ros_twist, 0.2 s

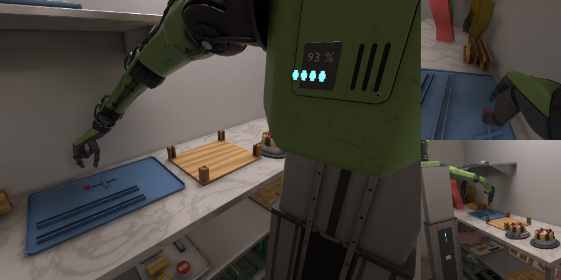R 143 -764 942, 13 13 -98, 75 -67 1, 18, tips 15 23 125, 15 69 126, 6 44 74, -10 40 66. Base. Camera 344 49 1323, -67 -63 -39, -68 74 -3

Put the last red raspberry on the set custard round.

twist: {linear: {x: 0.017, y: -0.066, z: 0.001}, angular: {x: 0.20, y: -0.22, z: -1.01}}
gripper: {position: 0.018}
thumb: {thumb_x: 0.000, thumb_y: 0.000, thumb_z: 0.000}
index: {index_x: 0.000, index_y: 0.000, index_z: 0.000}
middle: {middle_x: 0.000, middle_y: 0.000, middle_z: 0.000}
ring: {ring_x: 0.000, ring_y: 0.000, ring_z: 0.000}
cmd_vel: {linear: {x: 0.000, y: 0.000}, angular: {z: 0.00}}
